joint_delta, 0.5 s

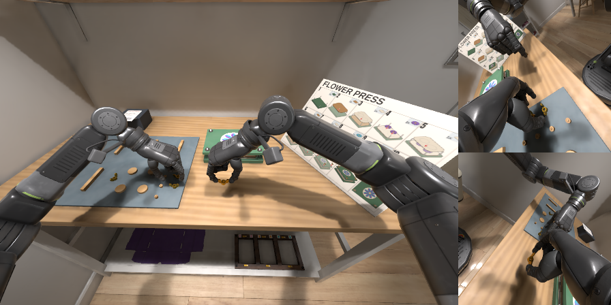R joints 94 28 -68 101 99 -72 -16, 458 17 101, 0 3 -100, 2 100 3, 16, tips 15 25 124, 15 69 125, 6 45 63, -10 42 56, -22 42 51. L joints 75 45 -45 94 103 -90 -47, 500 186 56, -1 -3 -100, 2 100 -3, 28, tips 15 -17 125, 15 -76 125, 6 -43 74, -10 -40 66, -22 -39 59. Torso joints 168. Base. Head 0 30. Camera 179 1 436, 76 0 -65, 0 -100 0

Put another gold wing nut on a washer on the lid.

R500500500500500500500485t501509498i501490498m500500500r500499501l500500500 L478504497505491516488499t500500500i500500500m500500500r500500500l500500500 B500500500
